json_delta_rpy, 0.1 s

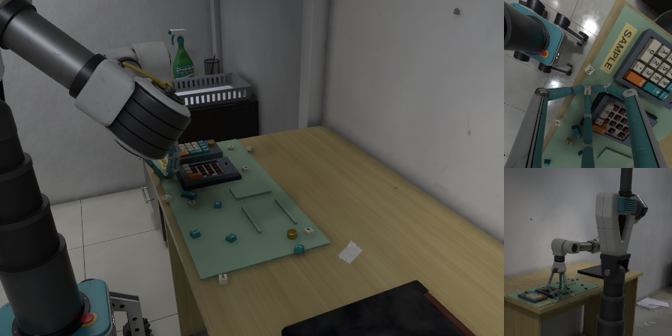R 358 -3 20, 0 0 -100, 100 -3 0, 13, tips 0 -14 199, 11 7 199, -10 5 199. Base. Camera 222 -960 528, 32 82 -47, 93 -37 -2

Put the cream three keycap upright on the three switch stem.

{"arm": {"position": {"x": 1.0, "y": -1.1, "z": 8.5}, "rotation": {"roll": -0.2, "pitch": 0.2, "yaw": 0.8}, "grip": 0.00}}
